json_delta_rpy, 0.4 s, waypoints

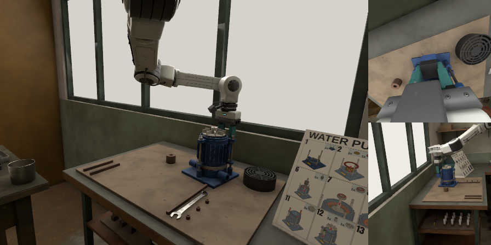R 748 134 145, 0 0 -100, 15 -99 0, 39. Base. Camera 114 -444 378, 57 80 -20, 82 -58 4

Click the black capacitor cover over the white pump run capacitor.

{"arm": {"position": {"x": -1.1, "y": 0.7, "z": 1.6}, "rotation": {"roll": 0.0, "pitch": 0.0, "yaw": -0.5}, "grip": 0.58}, "base": {"forward": -0.1, "left": 0.0, "turn_left": 0.0}}
